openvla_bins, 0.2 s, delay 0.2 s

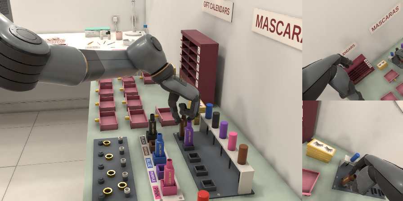R 93 52 864, 0 92 38, 99 6 -15, 5, tips 16 30 123, 25 60 125, 6 44 72, -13 40 64. L -25 -356 982, 0 92 39, -99 5 -11, 96, tips 17 13 122, 29 -106 123, 6 -107 125, -18 -107 121. Base. Camera 448, 0 -92 -39

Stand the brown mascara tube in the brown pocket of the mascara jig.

128 121 124 128 128 128 0 128 128 128 128 128 128 128 128 127 128 128 127 128 128 128 128 128 128 255 128 128 128 128 128 128 128 128 128 128 128 128 128 128 128
